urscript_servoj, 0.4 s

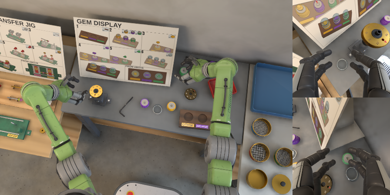R joints -3 40 24 32 66 -99 50, 714 -22 65, 19 58 -79, 95 -31 1, 46, tips 18 -37 146, 18 25 146, -18 27 146, -18 -24 146. L joints 41 -3 64 47 78 -124 61, 537 410 71, 43 -36 -82, -64 -77 0, 49, tips 18 32 147, 18 -32 147, -18 -32 147, -18 32 147. Torso joints 670. Base. Camera 176 40 1301, 30 6 -95, 19 -98 0
servoj([-0.0477, 0.7041, 0.4190, 0.5592, 1.1469, -1.7292, 0.8795]) # right
rq_move(162) # right
set_thumb([0.018, -0.037, 0.146]) # right
set_index([0.018, 0.025, 0.146]) # right
set_middle([-0.018, 0.027, 0.146]) # right
set_ring([-0.018, -0.024, 0.146]) # right
servoj([0.7206, -0.0443, 1.1183, 0.8153, 1.3659, -2.1726, 1.0623]) # left
rq_move(157) # left
set_thumb([0.018, 0.032, 0.147]) # left
set_index([0.018, -0.032, 0.147]) # left
set_middle([-0.018, -0.032, 0.147]) # left
set_ring([-0.018, 0.032, 0.147]) # left
set_torso([0.670])
set_base([0.000, 0.000, 0.0000])

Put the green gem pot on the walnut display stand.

servoj([-0.0373, 0.6469, 0.4206, 0.6108, 1.1085, -1.5579, 0.9253]) # right
rq_move(157) # right
set_thumb([0.018, -0.032, 0.146]) # right
set_index([0.018, 0.032, 0.147]) # right
set_middle([-0.018, 0.032, 0.146]) # right
set_ring([-0.018, -0.032, 0.147]) # right
servoj([0.7202, -0.0422, 1.1153, 0.8144, 1.3642, -2.1704, 1.0605]) # left
rq_move(156) # left
set_index([0.018, -0.033, 0.147]) # left
set_middle([-0.018, -0.033, 0.147]) # left
set_ring([-0.018, 0.033, 0.147]) # left
set_base([0.000, 0.000, -0.0003])
